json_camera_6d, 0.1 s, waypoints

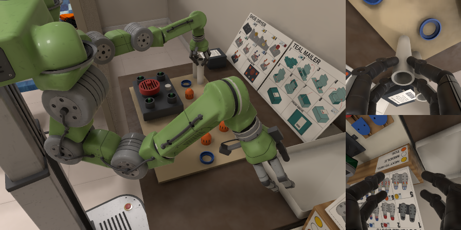R 257 136 629, 61 67 43, 18 -64 75, 60, tips 18 -38 147, 18 38 147, -18 38 147, -18 -38 147. L 147 -285 1390, 15 58 80, -93 -18 31, 12, tips 19 12 146, 18 -15 146, -18 -13 146, -18 14 146. Base. Camera 839, -6 -76 -65
{"right": {"position": [0.257, 0.136, 0.629], "rotation": [-0.774, 0.375, 0.511, 0.182, -0.640, 0.746], "gripper": 0.060, "thumb": [0.018, -0.038, 0.147], "index": [0.018, 0.038, 0.147], "middle": [-0.018, 0.038, 0.147], "ring": [-0.018, -0.038, 0.147]}, "left": {"position": [0.147, -0.285, 1.390], "rotation": [-0.326, 0.793, -0.515, -0.934, -0.185, 0.307], "gripper": 0.012, "thumb": [0.019, 0.012, 0.146], "index": [0.018, -0.015, 0.146], "middle": [-0.018, -0.013, 0.146], "ring": [-0.018, 0.014, 0.146]}, "base": [0.000, 0.000, 0.000]}

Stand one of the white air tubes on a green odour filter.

{"right": {"position": [0.257, 0.136, 0.629], "rotation": [-0.777, 0.377, 0.504, 0.172, -0.642, 0.747], "gripper": 0.060, "thumb": [0.018, -0.037, 0.147], "index": [0.018, 0.038, 0.147], "middle": [-0.018, 0.038, 0.147], "ring": [-0.018, -0.038, 0.147]}, "left": {"position": [0.147, -0.285, 1.390], "rotation": [-0.325, 0.802, -0.501, -0.933, -0.186, 0.308], "gripper": 0.000, "thumb": [0.018, -0.007, 0.136], "index": [0.018, 0.014, 0.130], "middle": [-0.018, 0.015, 0.131], "ring": [-0.018, -0.014, 0.131]}, "base": [0.000, 0.000, 0.000]}
